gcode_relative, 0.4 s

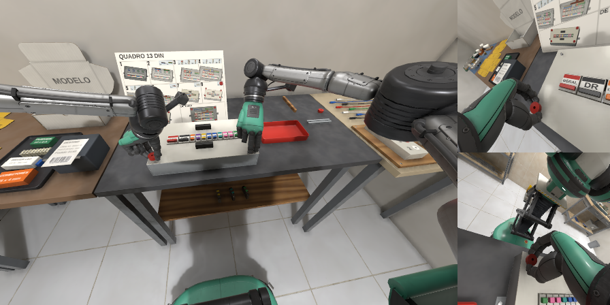R 498 -158 79, 0 -2 -100, -95 30 -1, 19, tips 14 30 124, 24 64 125, 6 65 125, -10 40 58, -21 40 53. L 498 162 78, -1 0 -100, -60 -80 1, 20, tips 15 -29 124, 24 -63 125, 6 -64 125, -9 -41 58, -21 -39 53. Base. Head -9 38. Camera 143 -14 427, 69 -12 -72, -15 -99 2

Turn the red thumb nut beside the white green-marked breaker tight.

T1 G91 G1 X0.7 Y0.6 Z-0.2 A0.1 B-0.3 C-50.4 S5.0
T1 M100 (ring) -0.4 0.9 -1.1
T1 M100 (little) -0.4 0.9 -1.0
T2 G91 G1 X-0.8 Y-0.3 Z-0.7 A-0.6 B-0.2 C-48.9 S4.3
T2 M100 (thumb) 0.3 -3.6 -1.3
T2 M100 (index) -0.1 1.2 0.4
T2 M100 (middle) -0.1 0.9 -0.4
T2 M100 (ring) -0.8 -1.7 -1.4
T2 M100 (little) -0.4 -1.1 -1.0
